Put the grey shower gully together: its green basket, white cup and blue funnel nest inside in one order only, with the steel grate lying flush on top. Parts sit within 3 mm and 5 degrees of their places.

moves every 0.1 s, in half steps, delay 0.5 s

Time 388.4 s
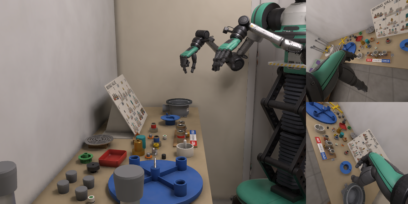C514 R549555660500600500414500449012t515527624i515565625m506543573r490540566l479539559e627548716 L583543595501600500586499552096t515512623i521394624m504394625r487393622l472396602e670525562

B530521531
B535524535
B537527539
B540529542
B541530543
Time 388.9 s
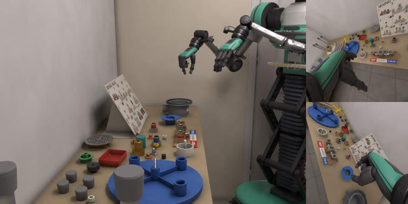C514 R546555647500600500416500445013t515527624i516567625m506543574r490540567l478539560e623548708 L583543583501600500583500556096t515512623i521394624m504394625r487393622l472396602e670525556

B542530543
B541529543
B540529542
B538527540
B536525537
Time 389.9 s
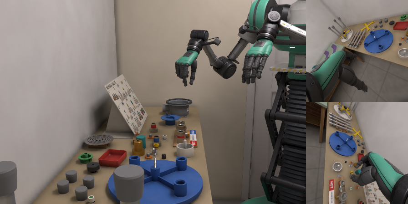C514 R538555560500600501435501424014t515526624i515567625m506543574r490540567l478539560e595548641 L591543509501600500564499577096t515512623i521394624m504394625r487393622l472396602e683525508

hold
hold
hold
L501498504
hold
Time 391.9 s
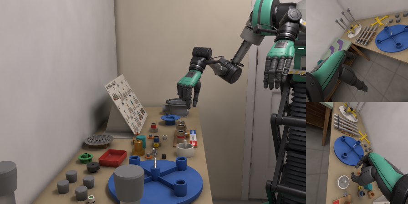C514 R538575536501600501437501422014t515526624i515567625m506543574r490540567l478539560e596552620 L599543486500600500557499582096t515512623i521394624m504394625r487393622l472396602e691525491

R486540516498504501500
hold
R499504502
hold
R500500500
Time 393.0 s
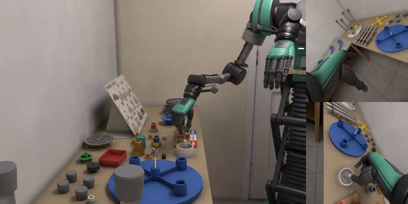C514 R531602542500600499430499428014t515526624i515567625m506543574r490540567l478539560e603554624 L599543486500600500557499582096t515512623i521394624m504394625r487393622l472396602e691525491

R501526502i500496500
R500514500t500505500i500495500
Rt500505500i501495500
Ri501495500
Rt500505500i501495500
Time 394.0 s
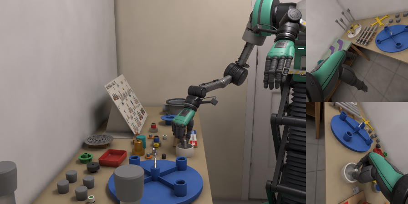C514 R532614544500600500430500428002t515535625i516560626m506543574r490540567l478539560e605555623 L599543486500600500557499582096t515512623i521394624m504394625r487393622l472396602e691525491

R500478500m500500497r500500497l501501497
R500458500m500500497r500500497
R501434502500502500500m500500497r500500497l500500498
R502418506500504500500
R500408523500504500500m500500497r500501497l500500498
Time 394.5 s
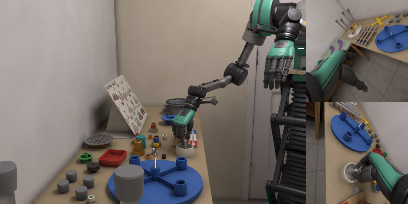C514 R532614544500600500430500428000t515536624i516559625m506543572r490540564l479539557e605555623 L599543486500600500557499582096t515512623i521394624m504394625r487393622l472396602e691525491

R501408545500504500500
R503430574502504499500e514490552
R504458596501506498500m500500497r500501498l500501498
R504484611499506498500
R503496615500506500500
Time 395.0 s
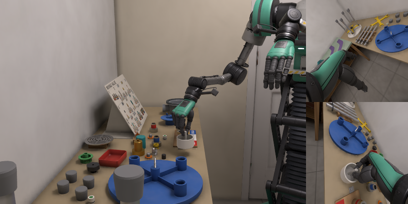C514 R532602545500600500429500429000t515537624i516559625m506544568r490540560l479540554e604554626 L599543486500600500557499582096t515512623i521394624m504394625r487393622l472396602e691525491

R505502614m500501498r499502499l500501500
R505502614502504499500
R505500614499506498500
R503502615499506498500
R505502614502504499500
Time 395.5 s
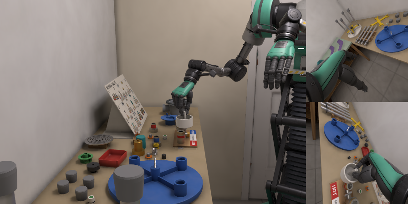C514 R533587563500600500426500432000t515537624i516559625m506544564r490541556l478541551e609551639 L599543486500600500557499582096t515512623i521394624m504394625r487393622l472396602e691525491

R505502612502504499500
R505500612500506500500
R503502613500506500500
R505502614
R505502614502504499500e532478519
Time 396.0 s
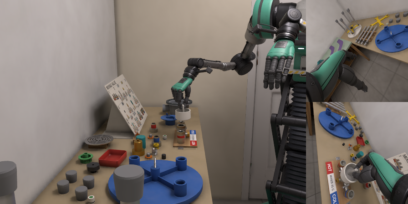C514 R534587592500600500424500436000t515537624i516559625m506545563r490543556l478542551e622545655 L599543486500600500557499582096t515512623i521394624m504394625r487393622l472396602e691525491

R505500612500506500500
R505502612499506498500
R505502612500506500500
R505502612502504499500
R505502614502504499500
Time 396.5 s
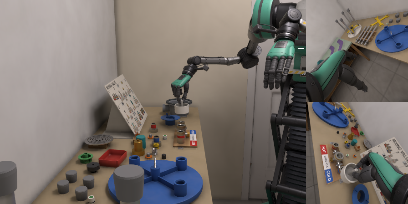C514 R535587621500600500421500439000t515537624i516559625m506545562r490543556l478542551e633537664 L599543486500600500557499582096t515512623i521394624m504394625r487393622l472396602e691525491

R505500612500504500500
R505500612500506500500
R505500612502506499500
R505500612502506499500
R505502612
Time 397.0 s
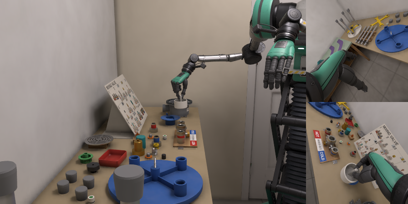C514 R536588651500600500418500442000t515537624i516559625m506545562r490543556l478542551e638533668 L599543486500600500557499582096t515512623i521394624m504394625r487393622l472396602e691525491

R504502609500504500500
R503500598500504500500
R503500576500504500500t500508498i501491497
R503500551
R501498527502502499500
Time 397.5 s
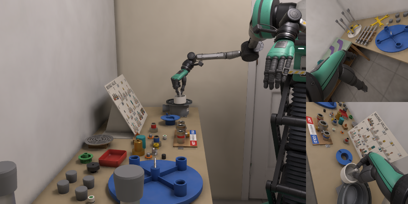C514 R537587680500600500416500446000t515537624i516559625m506545562r490543556l478542551e635529671 L599543486500600500557499582096t515512623i521394624m504394625r487393622l472396602e691525491

hold
hold
hold
R502520499
R502540501499500502500
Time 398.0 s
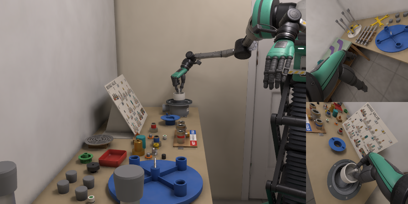C514 R538588702500600499414499449000t515536624i516558625m506545562r490543556l478542551e627526673 L599543486500600500557499582096t515512623i521394624m504394625r487393622l472396602e691525491

R502556499
R500558500497500503500
R502558499
R502554499
R500546500
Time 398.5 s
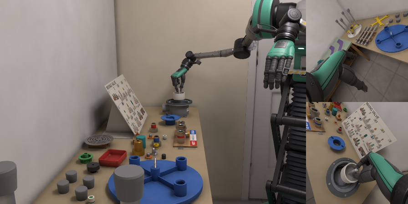C514 R538589703500600500414500449000t515536624i516558625m506545562r490543556l478542551e626526673 L599543486500600500557499582096t515512623i521394624m504394625r487393622l472396602e691525491

R500538500t501506498i501493498
R500528500t500502499i500498499
R500518500t500499500i500501500
R500508500t500499500
Rt500498500i500502500
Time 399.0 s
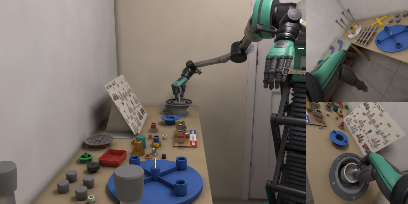C514 R539603703498600498414497449000t515536624i516558625m506545562r490543556l478542551e620531669 L599543486500600500557499582096t515512623i521394624m504394625r487393622l472396602e691525491

Rt500498500i499503500
Rt500494500i499505500m500500502r500499501l500499501
R500500500r500499502l500500503
Ri500502500m500499507r500498506l500499504
R500490500m500499504r500499504l501497504
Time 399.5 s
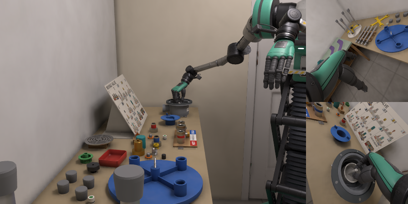C514 R539610703498600498414497449002t515535624i516560625m506545562r490543556l478542551e615532667 L599543486500600500557499582096t515512623i521394624m504394625r487393622l472396602e691525491

R500472500t501500500m500499507r500499507l501498505
R501452496t501501500i500499500m500500505
R498436486500502500500m500500505
R492438463500504500500t500501500r500500502l501500502
R486460429502504499500m500500502
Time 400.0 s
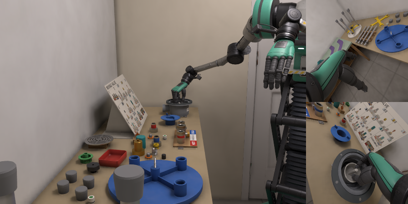C514 R539610703498600498414498449011t514529624i515565625m506544567r490541560l478541554e615532667 L599543486500600500557499582096t515512623i521394624m504394625r487393622l472396602e691525491

R481484402500504500500e547510496
R478498390500504500500e535512491
R478502390499506498500
R478502390
R478506390500504500500
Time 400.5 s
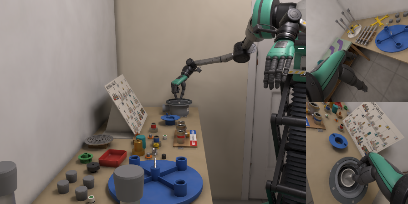C514 R538597698498600499413498451009t515530624i515564626m507543573r490541566l479539559e625531669 L599543486500600500557500582096t515512623i521394624m504394625r487393622l472396602e691525491

R478510390500504500500
R479516394500506500500
R479524402500506500500
R483528418500504500500
R487524441500502500500
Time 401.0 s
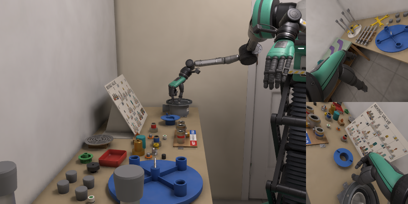C514 R532597671499600500411499454009t515530624i515564626m507543574r490541566l479539560e633534667 L599543486500600500557499582096t515512623i521394624m504394625r487393622l472396602e691525491

R493518467
R498508486
hold
hold
hold
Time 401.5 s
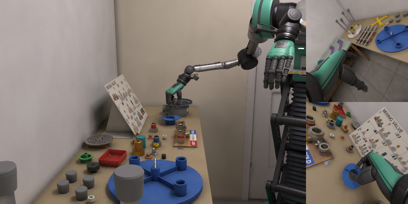C514 R527603646500600500409500458009t515530624i515564626m507543574r490541566l479539560e631540662 L599543486501600500557499582096t515512623i521394624m504394625r487393622l472396602e691525491

R501516502
R501530502499502498500
R500538500
R498536499t500503500i500497500
R500528500t500505500i500495500
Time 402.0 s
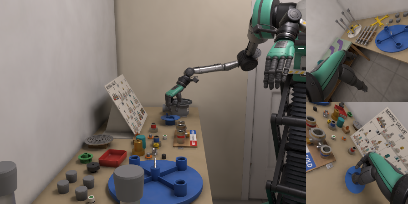C514 R527605643500600500409500458009t515530624i515564626m507543574r490541566l479539560e630541660 L599543486500600500557499582096t515512623i521394624m504394625r487393622l472396602e691525491

R500518500i500495500
Rt500504500i501494500
Rt500504500i501494500
R500500500t500504500i501494500
Rt500504500i501494500
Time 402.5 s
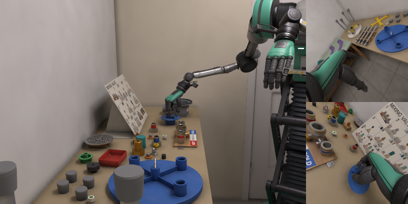C514 R526612644501600500409501459007t515531624i515563626m507543574r490541566l479539560e628543659 L599543486500600500557499582096t515512623i521394624m504394625r487393622l472396602e691525491

Rt500505500
Rt500505498i501494498
Rt501514495i502486494m500500497r500500497l500500498
Rt502522490i504478489
R500496500t503523489i505477488m500500497r500500497l501500497
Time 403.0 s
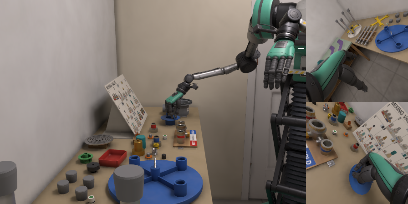C514 R526614644500600500409500459000t515537624i516555626m507543574r490541566l479539560e628543658 L599543486500600500557499582096t515512623i521394624m504394625r487393622l472396602e691525491

R500480500t503524490i505477489m500500497r500500497l501501497
R501460502t503523490m500500497
R501436502501502502500m500500497r500500497l500500498
R503420505501504502500m500500497r500500497l500500498
R507410519501506504500
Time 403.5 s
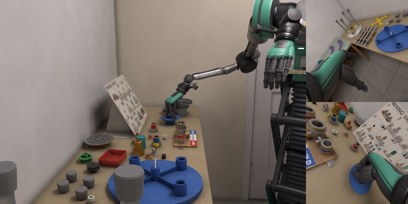C514 R526614644500600500409500459000t515539624i517552625m507544572r490541564l479539558e628543658 L599543486500600500557499582096t515512623i521394624m504394625r487393622l472396602e691525491

R514410538501506504500t504523490m500500497r500501497l500501498
R522432567501508502500
R527458588501508502500m500500497r500501498l500501498
R533484601502506501500
R534496605503506503500
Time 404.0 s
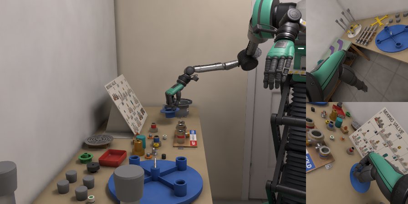C514 R527600644499600500408499460000t514540624i516552625m507544567r490540560l479540554e631541661 L599543486501600500557499582096t515512623i521394624m504394625r487393622l472396602e691525491

R534504605501508504500m500501499r500501499l500501499
R533504603501508504500
R532504599503506503500
R530502591502506501500
R523502571502504501500
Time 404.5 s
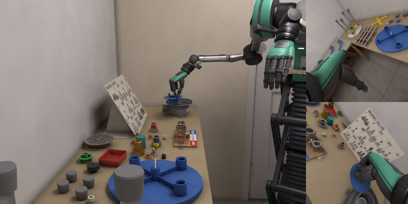C514 R533588664497600502406497466000t514540624i516552625m507544564r490542557l478541552e639534666 L599543486500600500557499582096t515512623i521394624m504394625r487393622l472396602e691525491

R515500548501504502500
R506500523
R502500508
R500500500502500499500
hold
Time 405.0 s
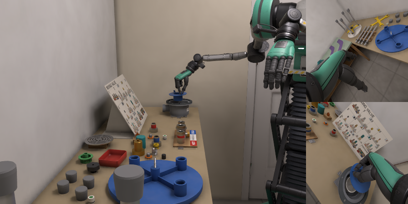C514 R541588689494600503404495472000t514540624i516552625m507545563r490542556l478542551e644531668 L599543486500600500557499582096t515512623i521394624m504394625r487393622l472396602e691525491

hold
R503518497501500502500t505523490r499501499
R505538497499500504500
R505550495500500506500
R503550497500500506500
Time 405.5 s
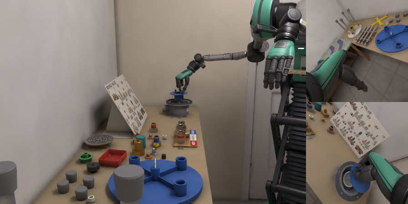C514 R542589694493600504404495473000t514540624i516552625m507545563r490542556l478542551e644531668 L599543486500600500557499582096t515512623i521394624m504394625r487393622l472396602e691525491

R503546497501500504500
R501542498
R499536498
R500530500t504518493i503482492
R501526498t502506498i501494498
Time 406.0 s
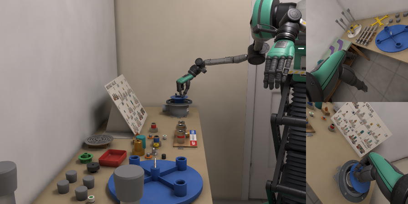C514 R543596693490599504404492473000t515540624i516552625m507545563r489543556l478542551e644534666 L599543486500600500557499582096t515512623i521394624m504394625r487393622l472396602e691525491

R499518498t500499500i499500500
Ri498501500
R501502498t500498500i499502500
Rt501498500i500502500
Rt501495500i499507499m500500502r500499501l500499501
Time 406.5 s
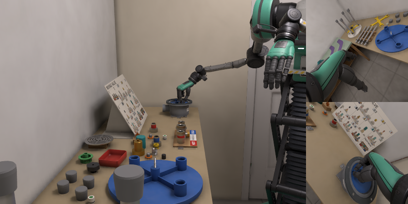C514 R543606693489599504404491473000t515539624i518552626m507545563r489543556l478542551e642538663 L599543486500600500557500582096t515512623i521394624m504394625r487393622l472396602e691525491

Rt500495500i499507499m500498504r500499502l500500503
Rt500495500i499506500m500499507r500498506l500499504
Rm500500504r500499504l501498506
R501498502t501496501m500500502r501498504
R501490502m500500502r501498504l501500502
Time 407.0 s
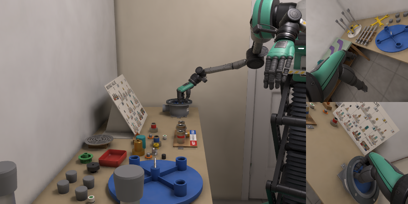C514 R543608693489599504404491473000t515536624i516555626m507545563r489543556l478542551e641539662 L599543486500600500557499582096t515512623i521394624m504394625r487393622l472396602e691525491

R500480500l501500502
R502464499m499500502r500500502
R500452500t500501500m499500502r500501501
R501438502t500502500m500500502r500501501l500499501
R500436500m500500502r500501501
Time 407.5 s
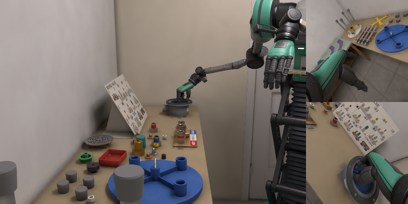C514 R543608693489599504404491473007t514531624i515562626m507544569r490540562l478539557e641539662 L599543486500600500557499582096t515512623i521394624m504394625r487393622l472396602e691525491

R500446500m500500502r499500501
R500464500
R500482500
hold
hold
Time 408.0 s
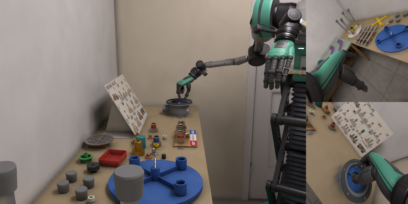C514 R543596693489599504404491473007t515531625i515562626m506543572r491540565l479539559e644535664 L599543486500600500557499582096t515512623i521394624m504394625r487393622l472396602e691525491

hold
B501500499
B505500498
B511500496
B517501494
B523501491
B528501489
